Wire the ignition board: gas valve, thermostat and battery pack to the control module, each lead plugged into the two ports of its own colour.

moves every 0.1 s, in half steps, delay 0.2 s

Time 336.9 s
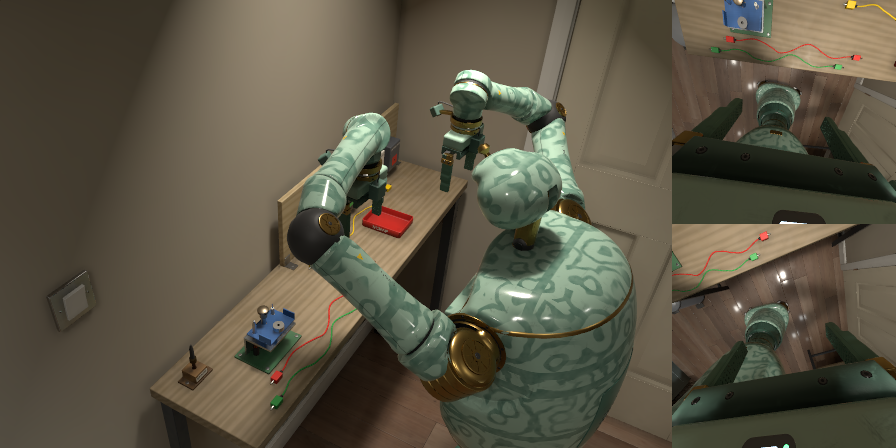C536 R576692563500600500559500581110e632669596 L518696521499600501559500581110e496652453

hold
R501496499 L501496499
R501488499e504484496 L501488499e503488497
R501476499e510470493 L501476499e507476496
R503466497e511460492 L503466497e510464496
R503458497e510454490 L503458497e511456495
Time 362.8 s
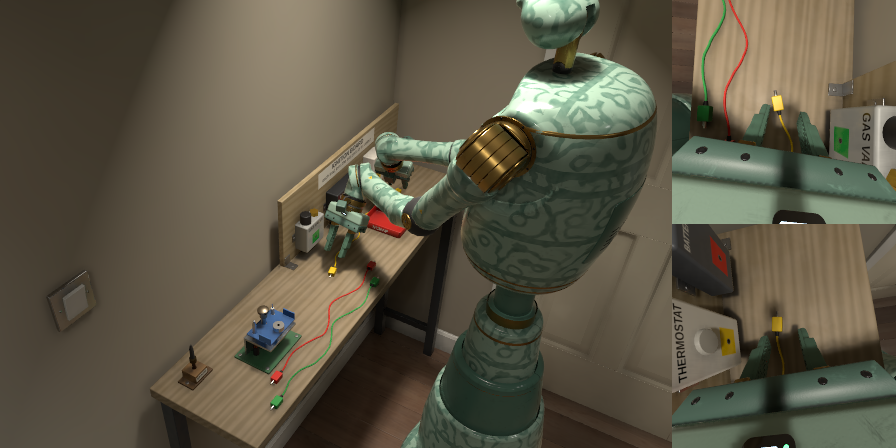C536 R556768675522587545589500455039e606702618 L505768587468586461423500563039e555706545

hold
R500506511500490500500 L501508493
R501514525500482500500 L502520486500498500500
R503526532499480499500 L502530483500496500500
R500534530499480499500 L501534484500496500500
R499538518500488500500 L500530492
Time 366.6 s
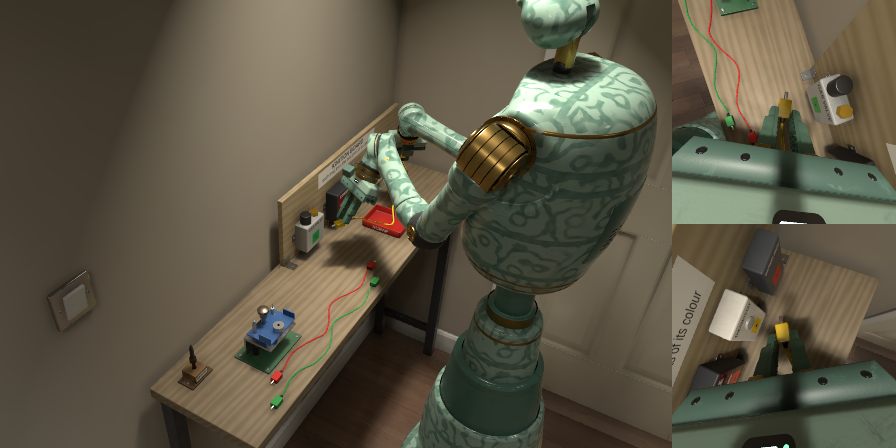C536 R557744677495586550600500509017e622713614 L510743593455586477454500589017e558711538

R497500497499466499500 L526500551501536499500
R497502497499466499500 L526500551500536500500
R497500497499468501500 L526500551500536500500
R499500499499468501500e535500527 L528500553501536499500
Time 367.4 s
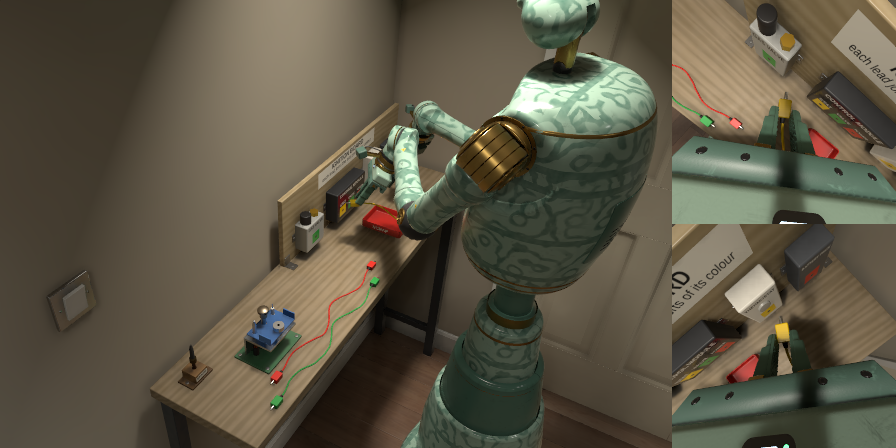C536 R556744676472586542583500556017e635714623 L522743616450586503506500600017e552707542

R493530502499468501500 L520530546501536499500e481482512
R489556503499470501500 L510554539500532500500e481486509
R488572508500474500500 L500572530503526500500e483488506
R486580509500480500500 L489580517501520499500
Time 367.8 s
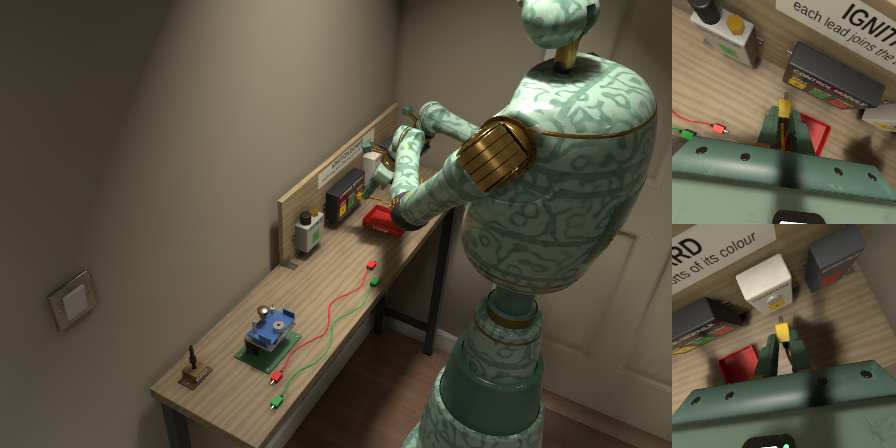C536 R555747676463587534567500575017e641713628 L527747627453587516533500594017e547702545

R488574508500486500500 L486574509501516499500
R490560507500490500500 L489562506501512499500
R495540506500492500500 L492540503501508499500
L497516500
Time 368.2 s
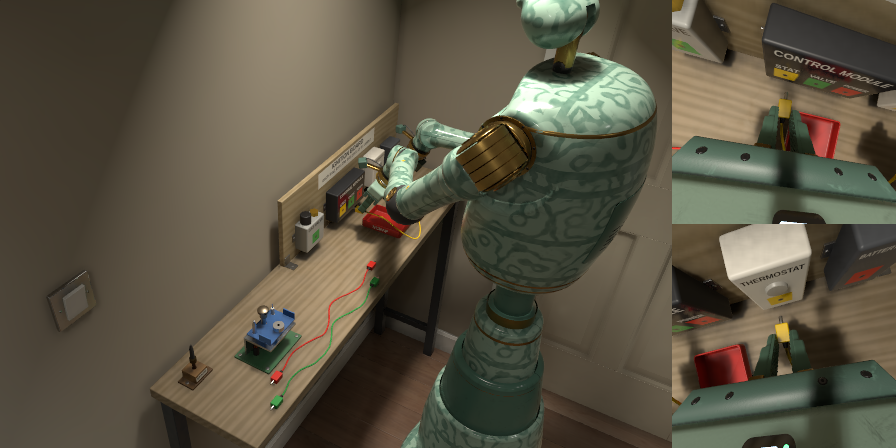C536 R551764678458587527554499584017e641711632 L525763631456587524548500588017e545700547

hold
L501500499
R501500499
hold
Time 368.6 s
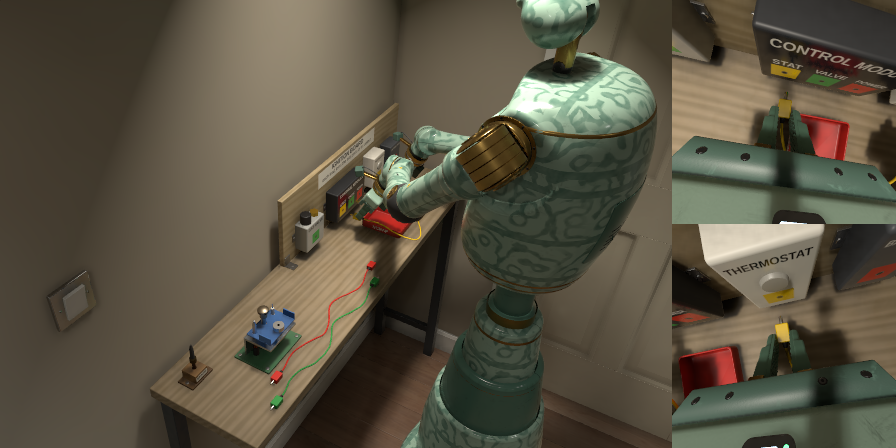C536 R551769679457587526551499586017e639711633 L524768632457587526551500586017e546700548

hold
hold
hold
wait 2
R494492503 L493492499
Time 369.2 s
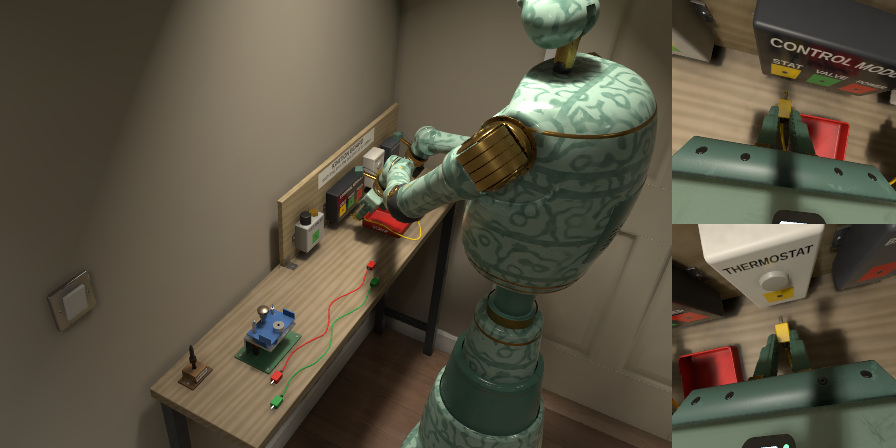C536 R551769679457587526551499586017e639711633 L524768632457587526551500586017e546700548

R489484506 L486486498
R488482508 L483482498
R489482509 L483484498
R489486509 L485488502
R489492506 L487492505
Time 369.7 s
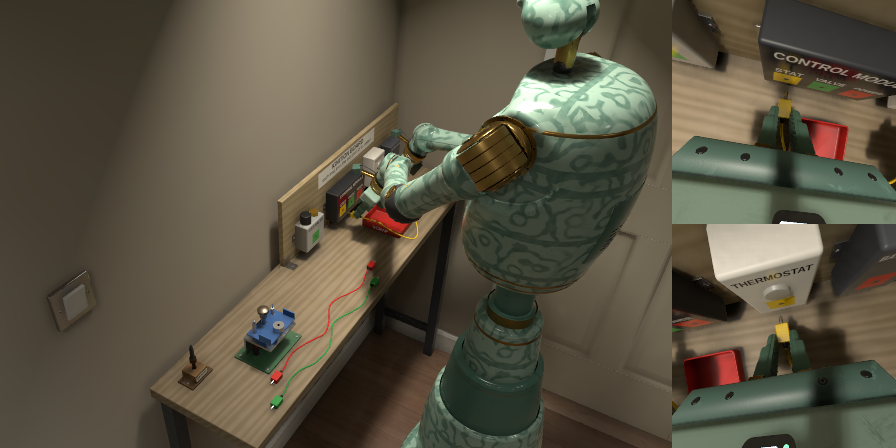C536 R549766680457587526551499586017e637710633 L521766632458587526551499586017e544699547

R490498505 L490496505
R493500505 L492500503
R493500505 L493502502
R493500505 L494502503501500501500
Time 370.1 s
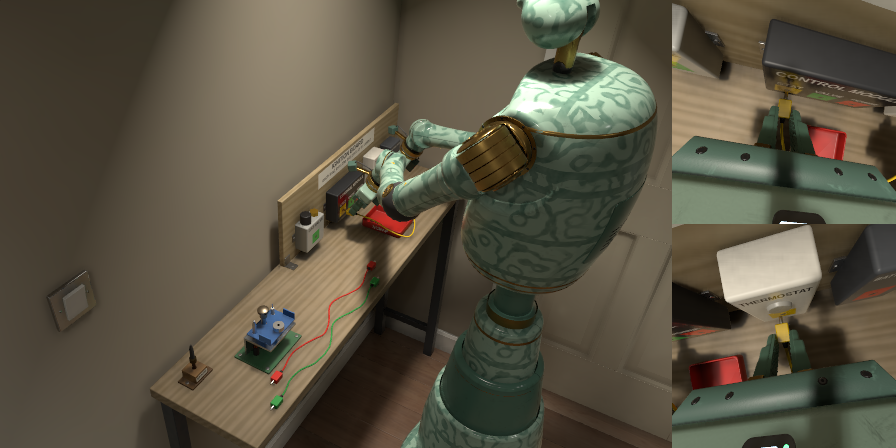C536 R547765682457587526551500586017e635709634 L519764632458587526551500586017e543698548

R489500506 L490500505
R486498509 L488500508
R485498511500500503500
L488500508
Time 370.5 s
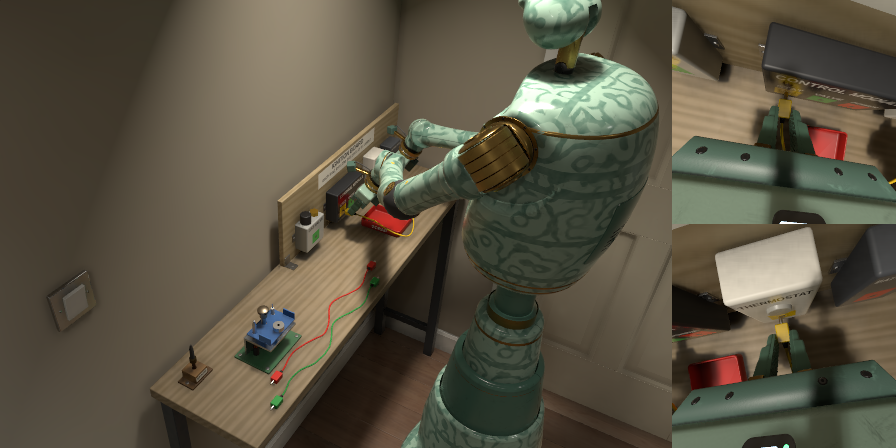C536 R546765682458587525551499586017e633708635 L518764633457587526551499586017e543698549

hold
hold
R493500505 L494500503
R500498500 L501500499
R503498500 L504500496
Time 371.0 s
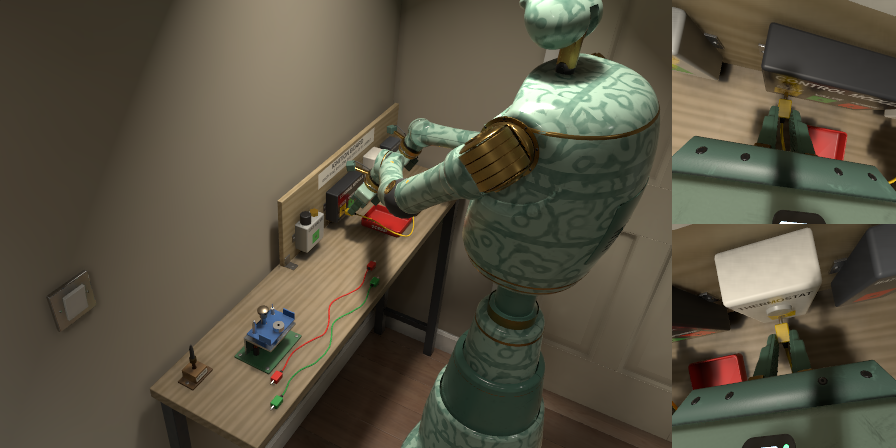C536 R546765682458587525551500586017e633708635 L518764633458587525551500586017e543697549

R504498501 L504500496
R506498503 L504500496
hold
R500500503 L499500501
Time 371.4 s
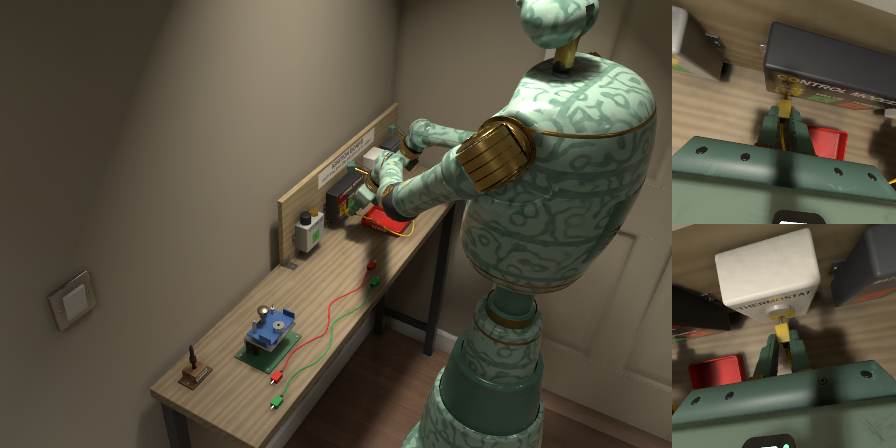C536 R546765682457587525551500586017e635709635 L518764632457586526551499586017e543699548

R497500503 L497500503
R494498503 L494498503
R494498503 L494498503
R490498505 L492498503
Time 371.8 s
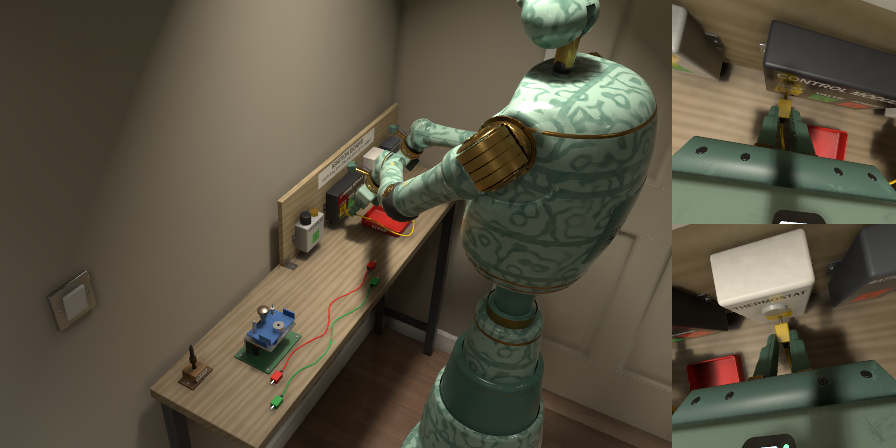C536 R547765683457587525551500586017e635708635 L518765632457586526551499586017e543698548

R489498506 L489500506
L488500508
hold
hold
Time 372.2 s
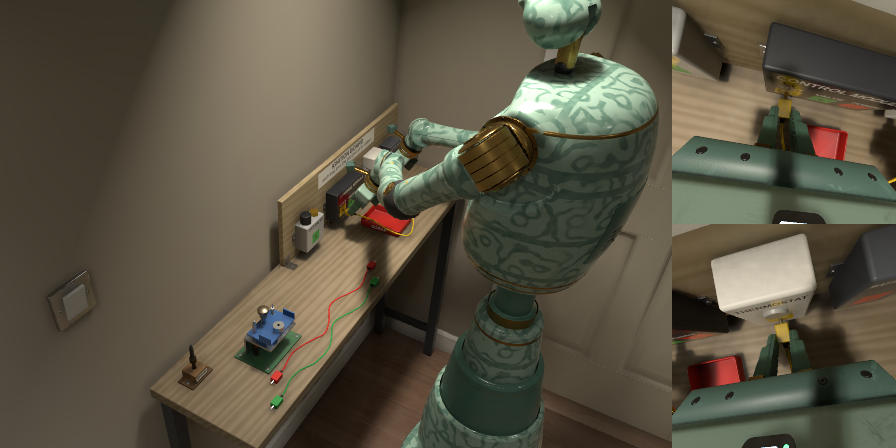C536 R546765683457587525551500586017e633707636 L518764633458587526551499586017e543698549

L496500502
L503500497
L504500496
L504502496
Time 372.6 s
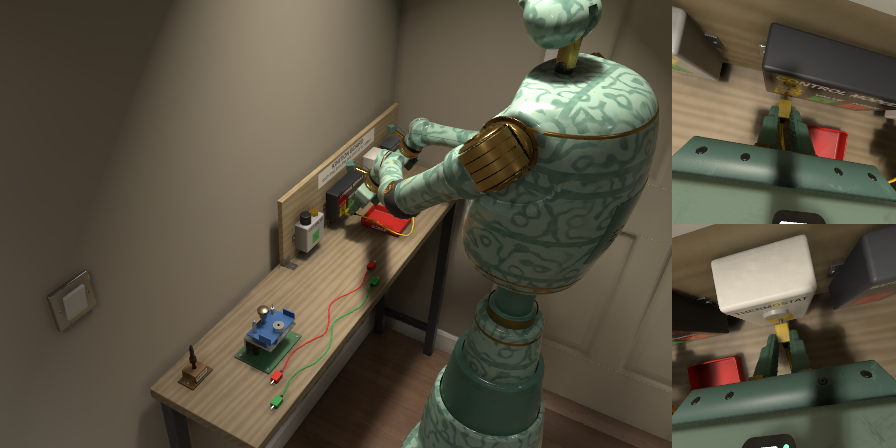C536 R546765683457587525551500586017e633707636 L518764633458587526551499586017e543698549

hold
hold
L499500501
L497500503
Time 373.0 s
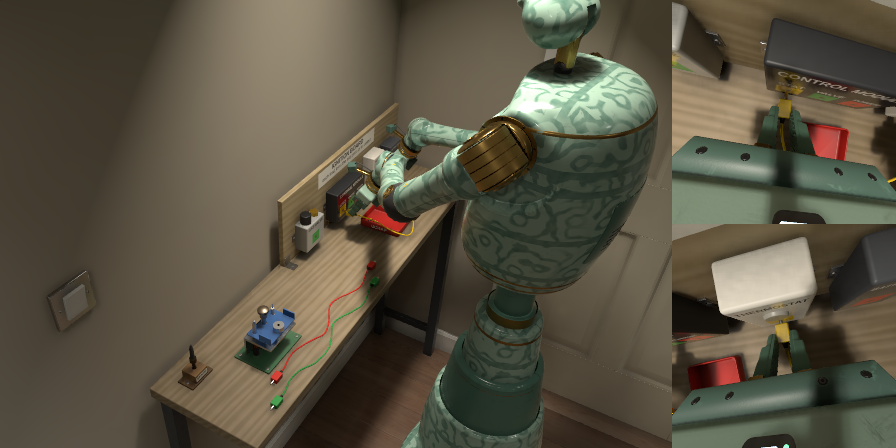C536 R546765684457587525551500586017e633707636 L518765632457586526551499586017e543699548

L494500503
L492500503
L490500505
L489500506
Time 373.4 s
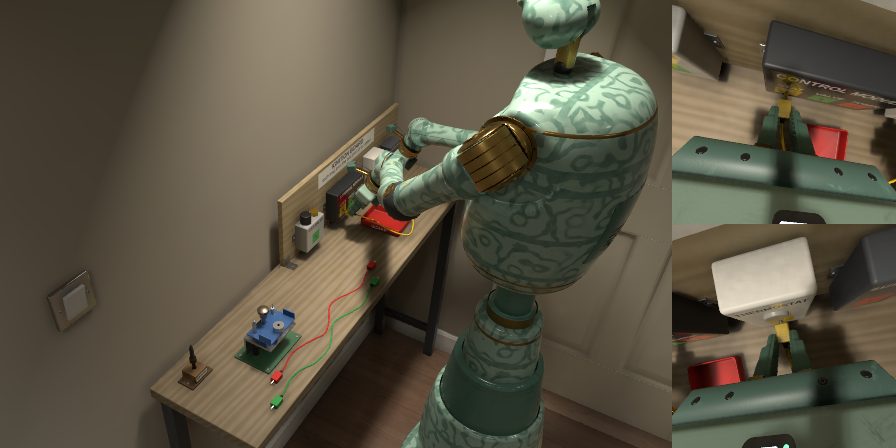C536 R546765684457587525551500586017e633707636 L518765633457586526551499586017e543698548

L488500508
hold
hold
L496500502e491498498
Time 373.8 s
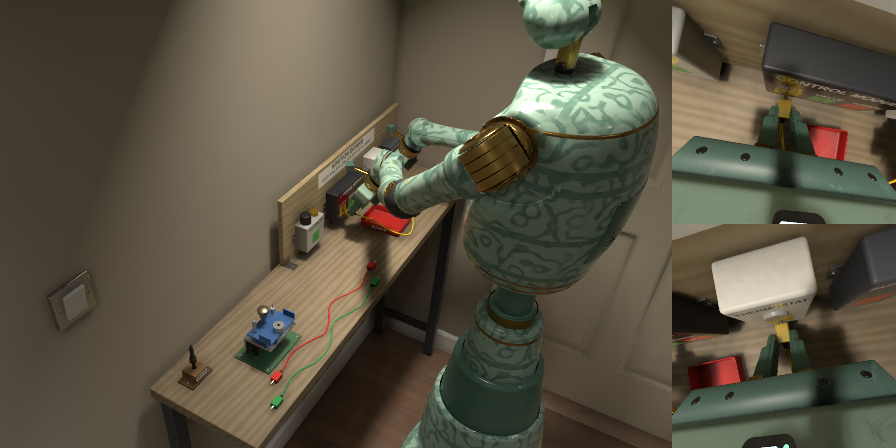C536 R546765683457587525551500586017e632707636 L518765633458587525551500586017e544697549

L501500499e491504492
L504500496
L504500493
hold
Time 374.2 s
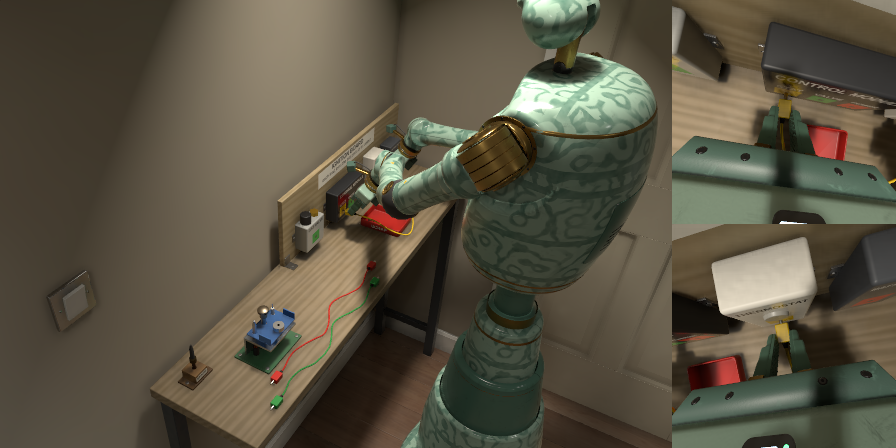C536 R546765684458587525551500586017e633707636 L518765633457586526551499586017e543698549

hold
L499500501
L496500502
L494500503
L493500505
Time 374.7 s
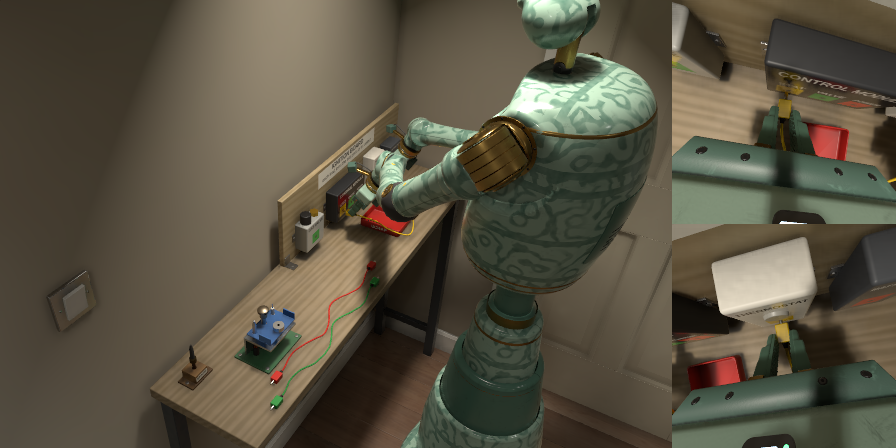C536 R546765684457587525551500586017e633707636 L518765632457586526551499586017e542698547

L492498506
L489498506
L486498506
hold
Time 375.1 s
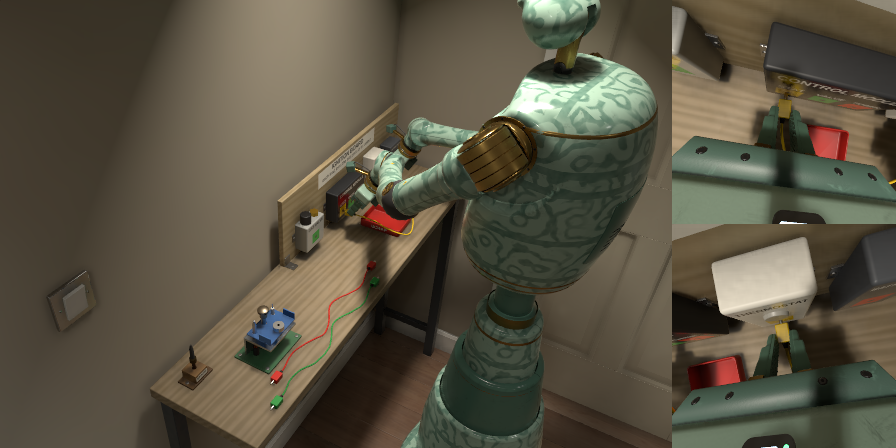C536 R546765684457587525551500586017e633707636 L518765632458587526551499586017e543698549

hold
L496498502
L501498499
L506500497
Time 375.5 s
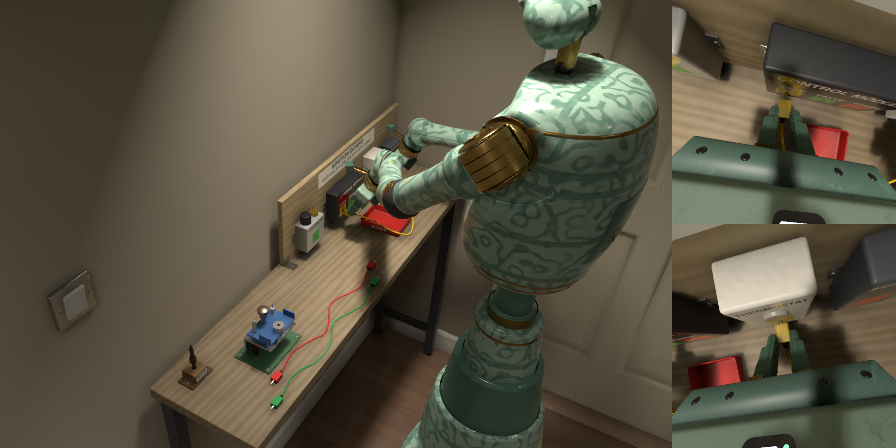C536 R546765684457587525551500586017e632707636 L518765632458587525551499586017e543697549

L507500498
hold
hold
L499500501
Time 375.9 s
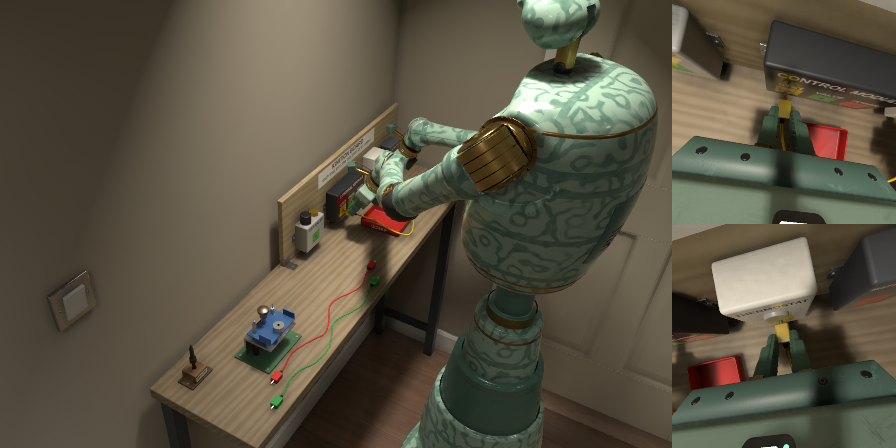C536 R546765684457587525551500586017e633707636 L518764632457586526551499586017e543698548

L497500503
L494500503
L493500505
L489500506
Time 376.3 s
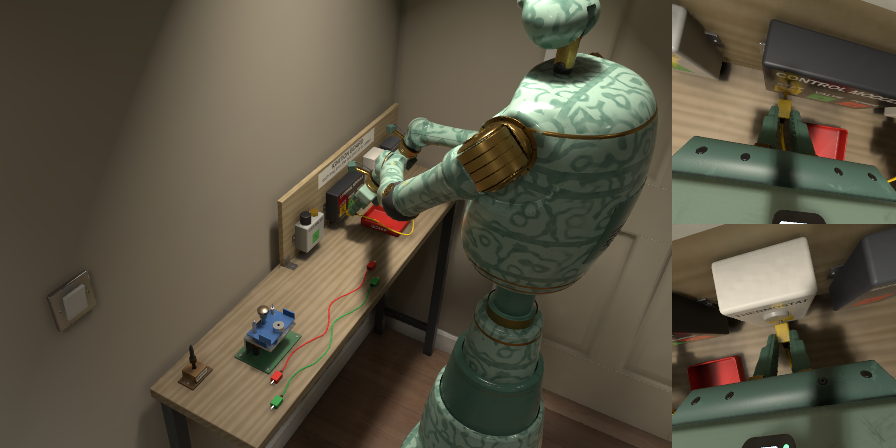C536 R546765684457587525551500586017e633707636 L518764633457586526551499586017e543698548

L489498506
hold
L487500505
hold
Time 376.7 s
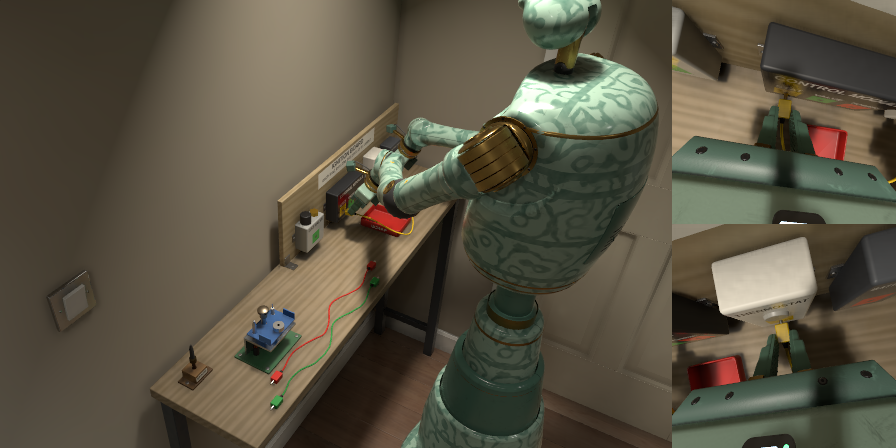C536 R546765684457587525551500586017e632707636 L518764633458587526551499586017e543697549

hold
L496500502
L501500499
L504500496
L503500494
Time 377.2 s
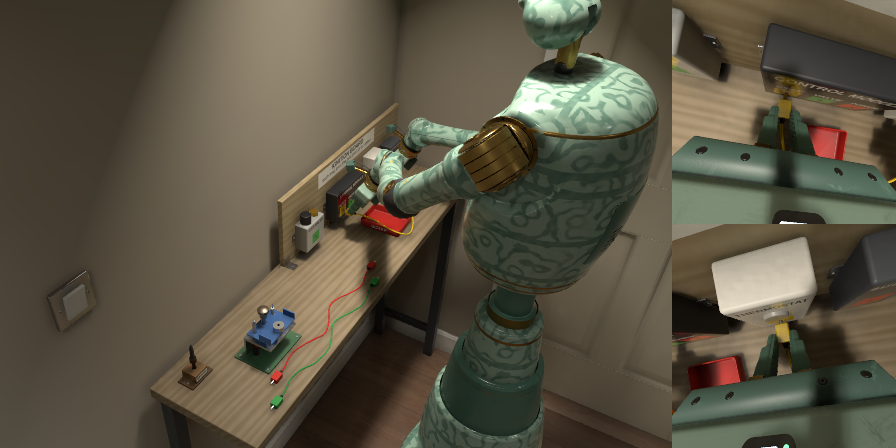C536 R546765684457587525551500586017e633707636 L518764633458587526551499586017e543697549

L501498496
hold
L499500501
L497500503
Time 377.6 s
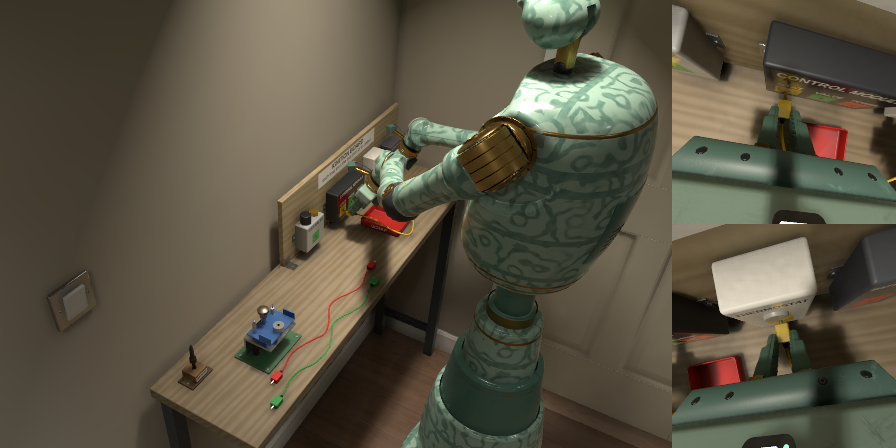C536 R546765684457587525551500586017e633707636 L518764632457586526551499586017e543699548

L493500505
L490500505
L490500505
L489498506
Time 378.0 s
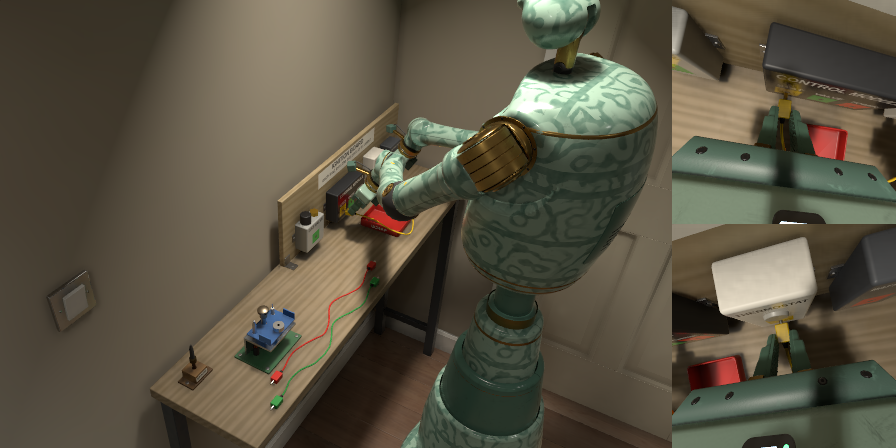C536 R546765684457587525551500586017e633707636 L518764633457586526551499586017e543698548

L486498506
hold
L487500505
hold
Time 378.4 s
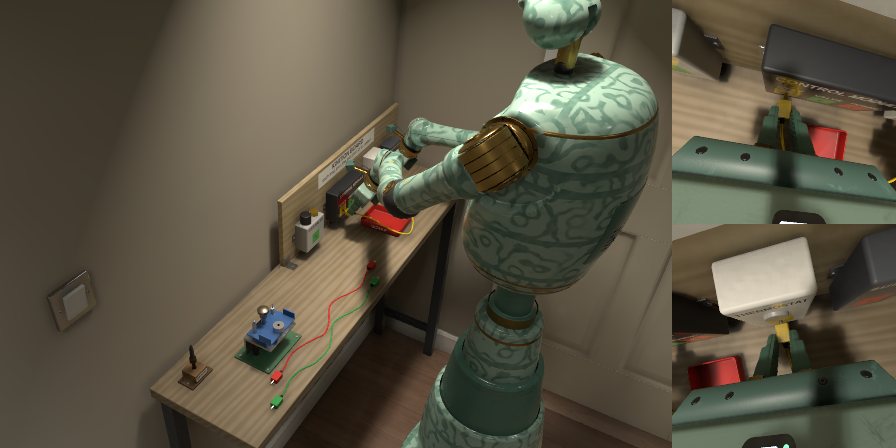C536 R546765684457587525551500586017e632707636 L518764633458587525551499586017e543697549

hold
L494500500
L500500497
L506502497503500506500
L507500498503500506500
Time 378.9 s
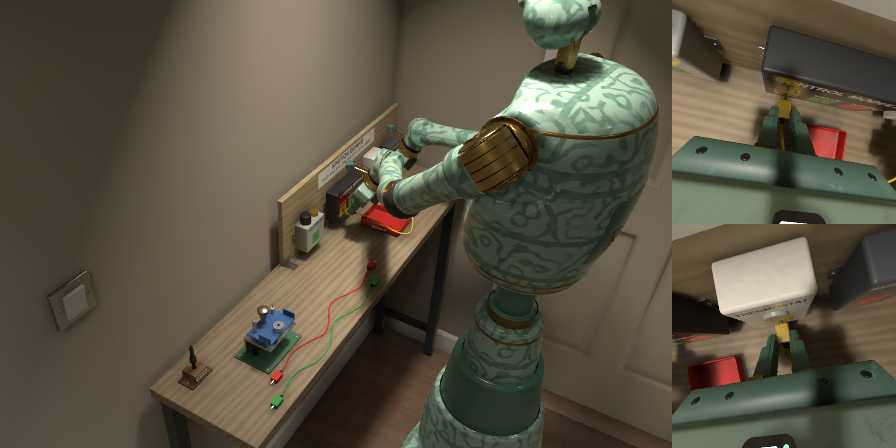C536 R546765684457587525551500586017e632707636 L518764633458587526551499586017e543698549

L506500500503500506500
L500500500503500506500
L499500501
hold
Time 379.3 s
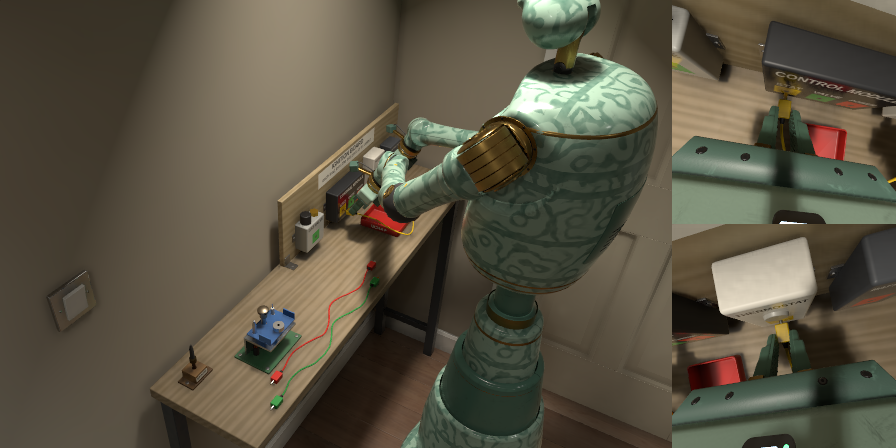C536 R546765684457587525551500586017e633707636 L519764633454585528551500586017e543699547

hold
L499498501
hold
L497498500
L496500502
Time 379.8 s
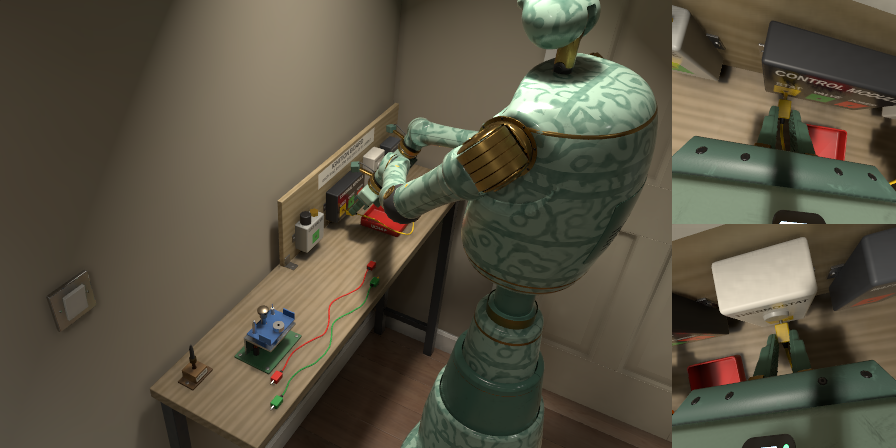C536 R546765684457587525551500586017e633707636 L519764633453584528551500586017e544699547

L494500503
L494500503
L492500503
L489498506
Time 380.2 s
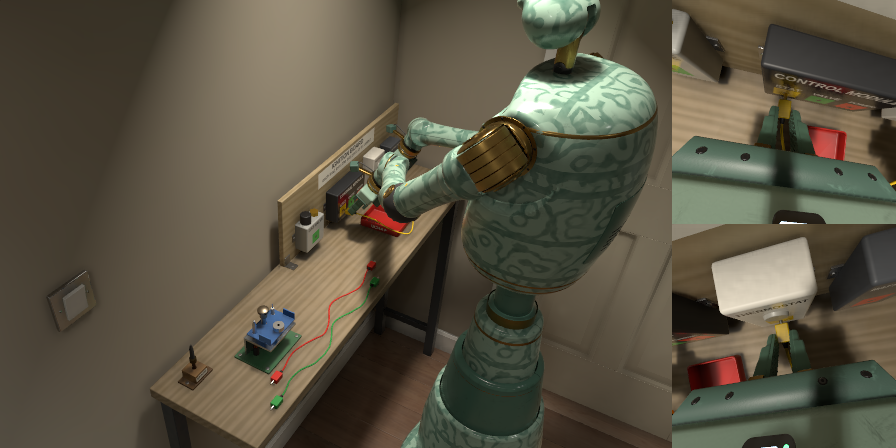C536 R546765684457587525551500586017e633707636 L518764633453584528551500586017e543699548

hold
hold
hold
R489498506 L488500508
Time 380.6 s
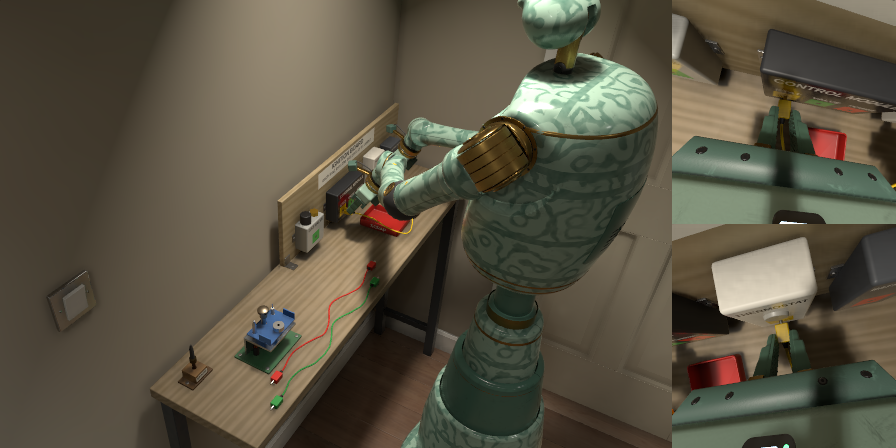C536 R546765684457587525551500586017e633707636 L517764634454584528551500586017e543698549

R482498511 L482500511
R477500514 L477500514
R474500517 L474500517
R474500517 L470500518
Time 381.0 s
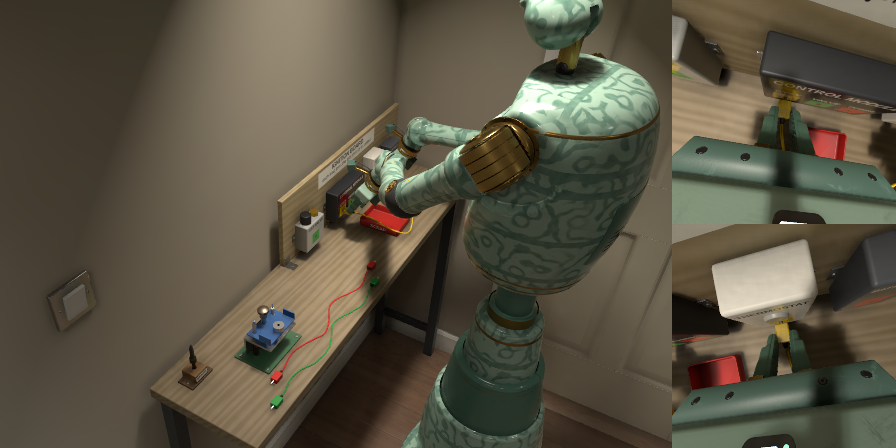C536 R545765684458587525551500586017e631707636 L517764634454585527551500586017e544697550

R474500517 L468500520
L468500520
R475500515
R485500511 L481500512
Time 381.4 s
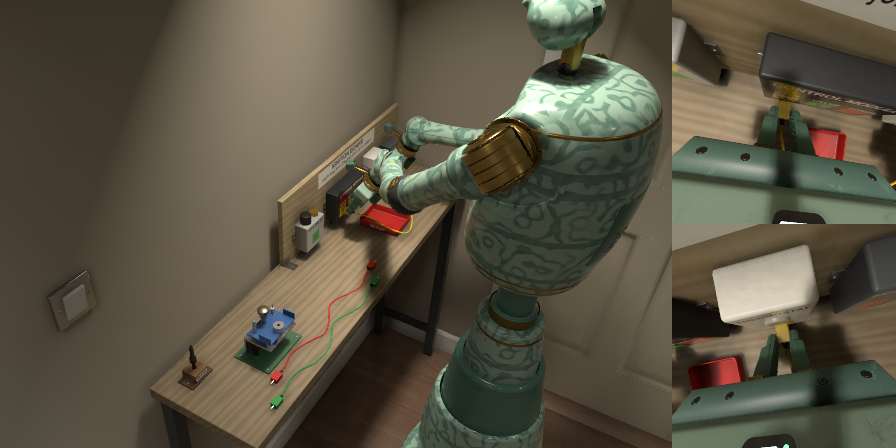C536 R544765684459588524551500586017e629705636 L516764634455585526551500586017e544696551

R493500505 L492500506e491504489
R499500501 L497500503e491504489
R503500497 L500500500
L500500500
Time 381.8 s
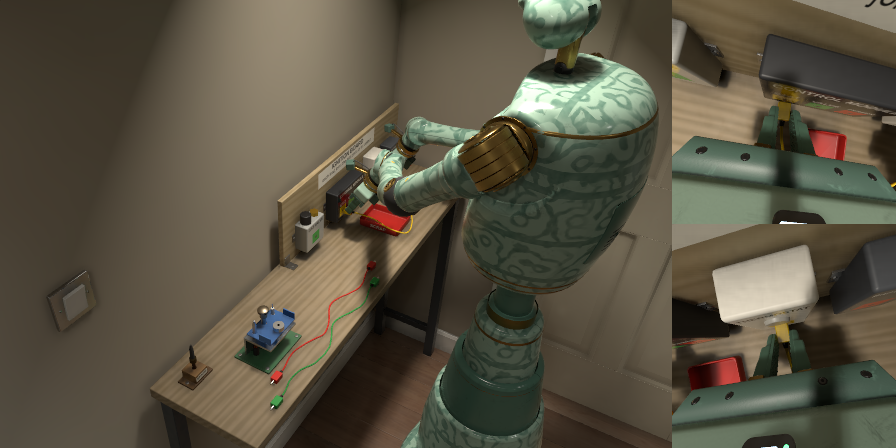C536 R544765684458587525551500586017e630706636 L516764634454585527551500586017e543697550

hold
hold
R499498499 L493500505
R496498502 L488500508
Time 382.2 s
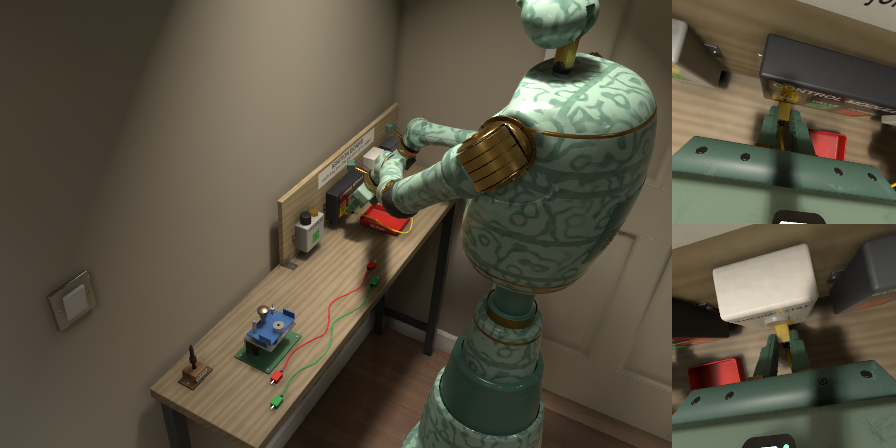C536 R544765684457586526551500586017e632707636 L516764634453584528551500586017e543697549

R493498505 L482500511
R490498505 L477500514
L475500515
R489498506 L474500517
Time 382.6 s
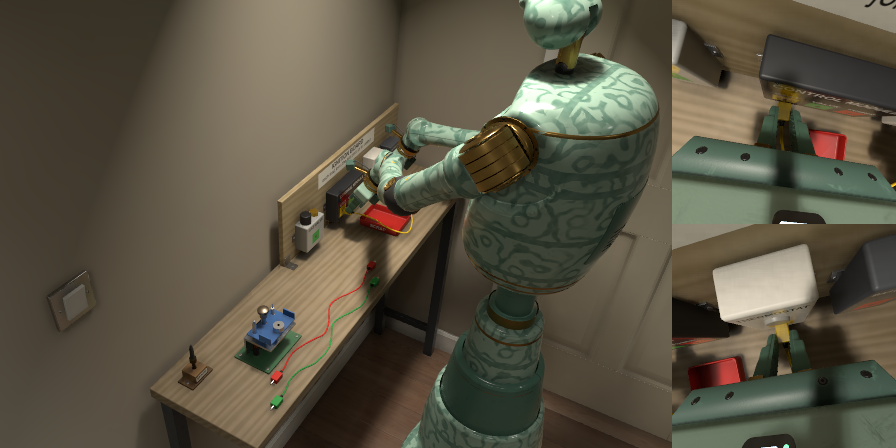C536 R544765684457587525551500586017e631706636 L516764634454585527551500586017e543696550

L474500517
hold
R493500505 L486500509
R494500503 L496500504
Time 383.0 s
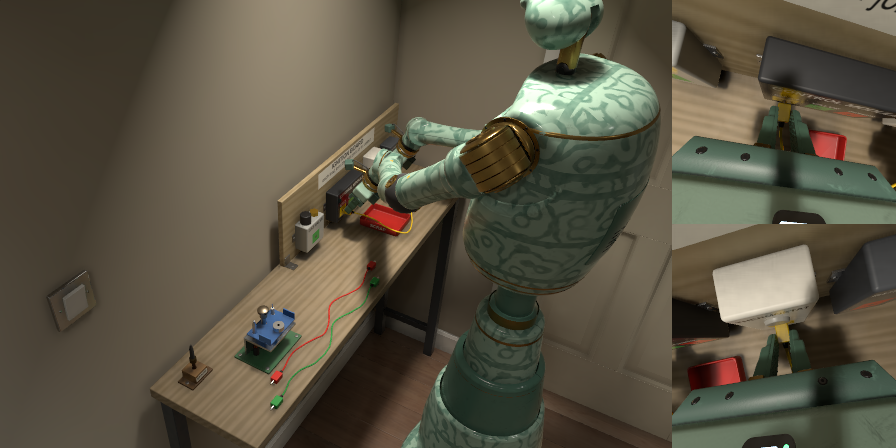C536 R544765684458587525551500586017e630706636 L515764634455585526550500586017e544695552

R500500500 L503500500
R503498497 L506500497
R503498497
R503498497 L506498497
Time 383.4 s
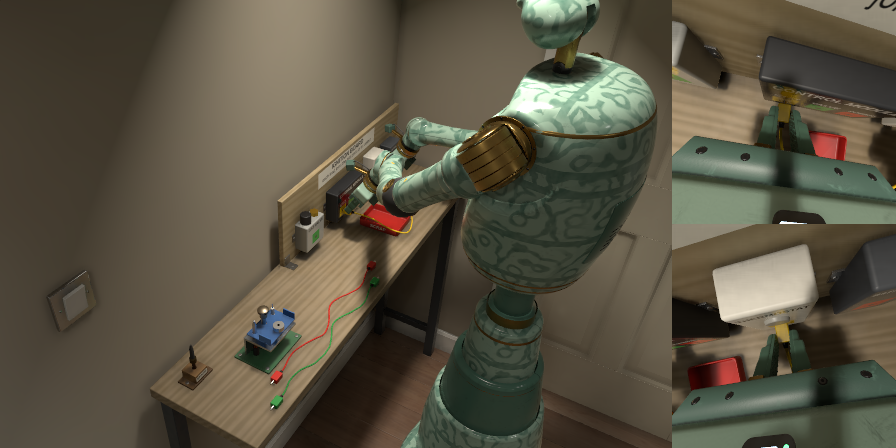C536 R544765684457587525551500586017e631707636 L515764634453584528551500586017e543697550

hold
hold
R501498499 L503500500500500500500
R500498500 L501500499500500500510
L500500500500500500506
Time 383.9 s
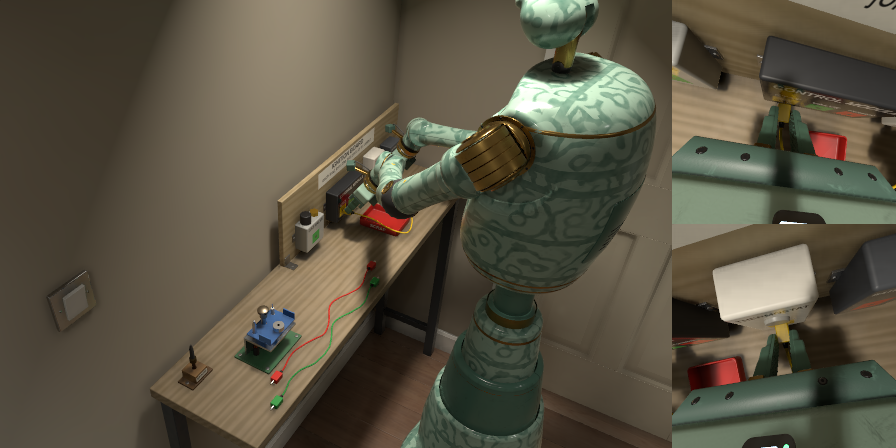C536 R544765684457587526551500586017e632707636 L515764634453583528551500586017e543697549

hold
R500498500
hold
hold
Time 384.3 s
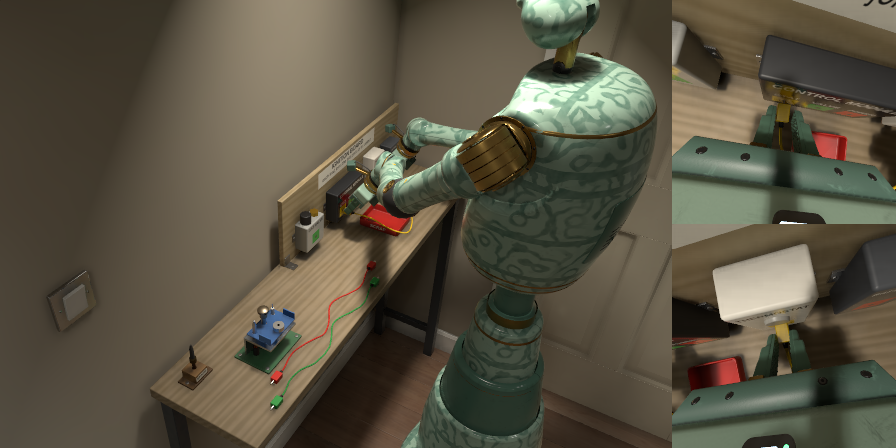C536 R544765684457587525551500586017e632707636 L516764634452583528551500586023e543697549

hold
L503504497497500497500
L507506495495500493500
L506506497495500493500
L506506497497500494500
hold
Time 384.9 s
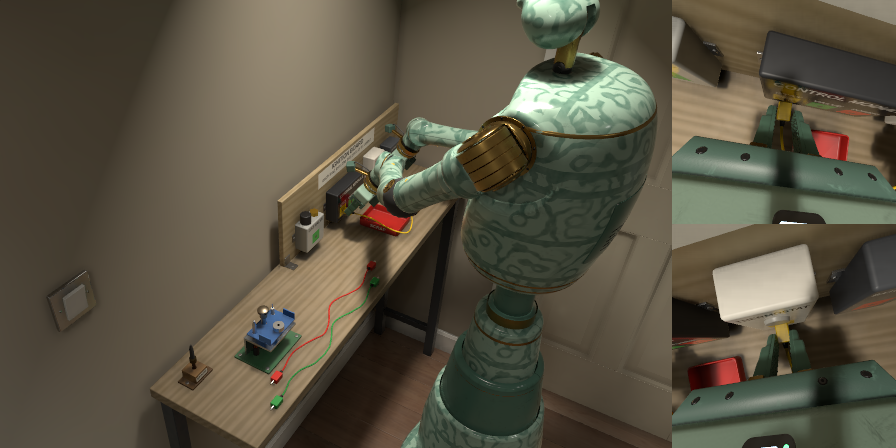C536 R544765684457587525551500586017e632707636 L516765634454585527551500586023e544697550

hold
L500500500500500500477
hold
hold
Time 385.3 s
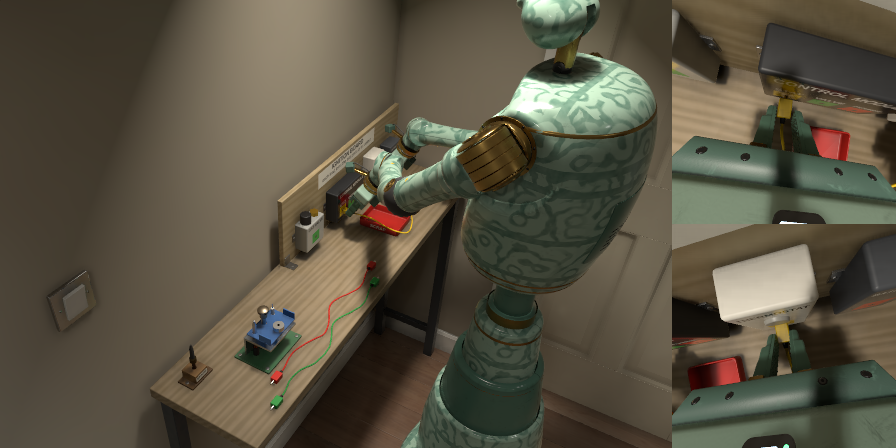C536 R544765684457587525551500586017e632707636 L517766634456586526551500586023e544697550

hold
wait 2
R497498500 L493498505
R494498503 L486498509
R493498505 L479498514
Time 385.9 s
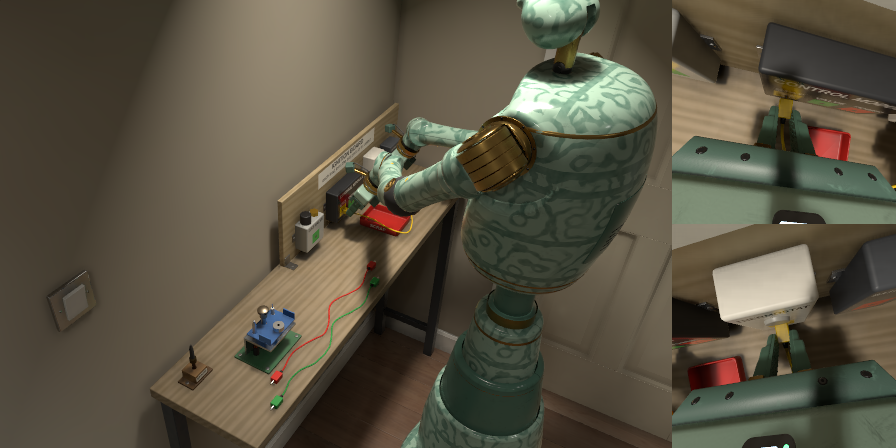C536 R544765684457587525551500586017e632707636 L517766634456586525551500586017e544697550

R490498505 L475498515
L474498517503502503500
R489498506 L471498520
hold
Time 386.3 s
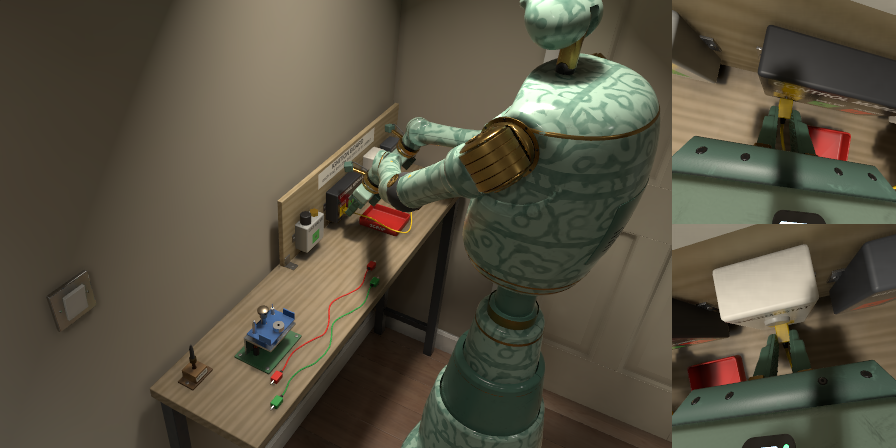C536 R544765684458587525551500586017e630706636 L516766634458587524550501587017e545695553

L472500518
R493506505500500500500 L493504505499500499500
hold
hold
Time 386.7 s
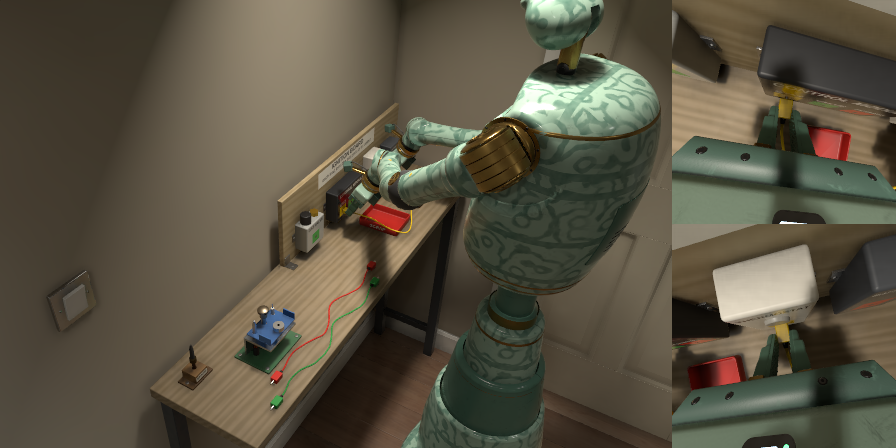C536 R544765684458587525551500586017e630706636 L516766634458588523550501587017e545694554

R493504507500500500500
hold
hold
R492504506501500501500 L492504506503502503500
L493504507509504505500
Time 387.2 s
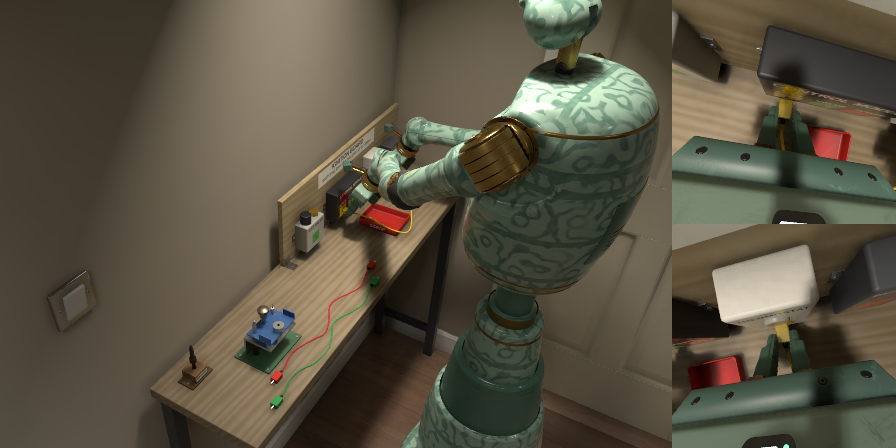C536 R544765684458587525551500586017e630706636 L516766634459588522549502587017e545694554

R493504507503500503500 L493504507507504504500
hold
hold
R490504507 L488504510501502501500
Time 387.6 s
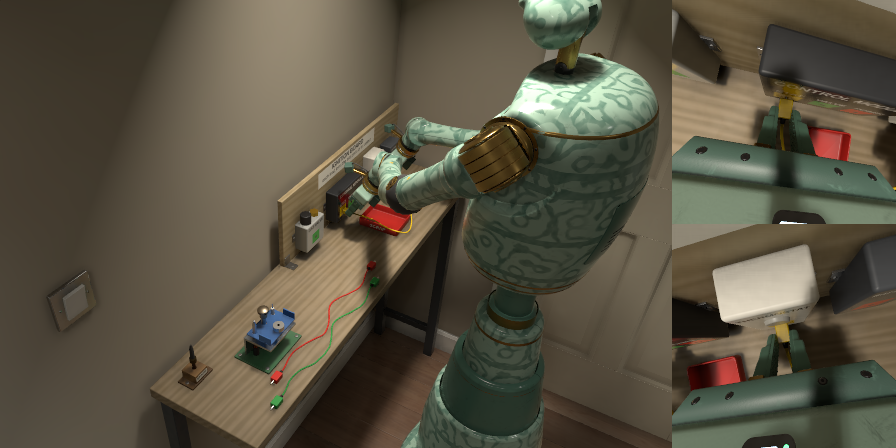C536 R544765684458587526551499586017e630706636 L516766634457586525551500586017e545696552

R489504509 L481506512
L478506512
R488504510 L478506512
R486504512 L475506515
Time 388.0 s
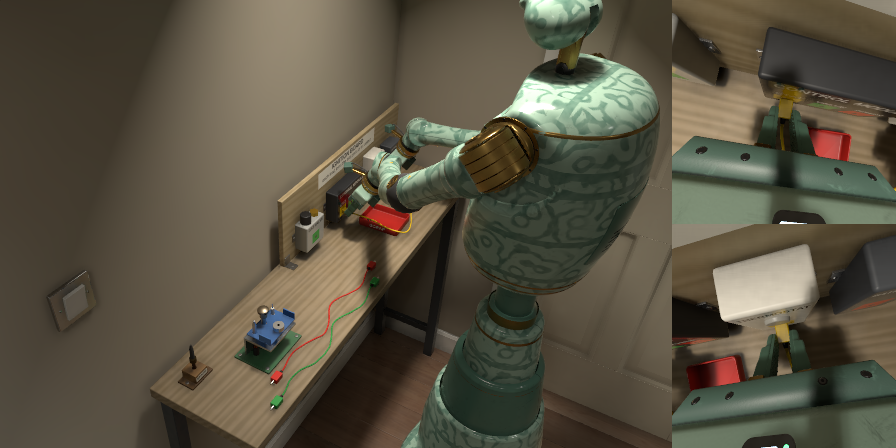C536 R544765684458587526551499586017e630706636 L515766634456586526551500586017e545695553

L474506517
R485504511 L472508515
hold
R488504510 L479506514
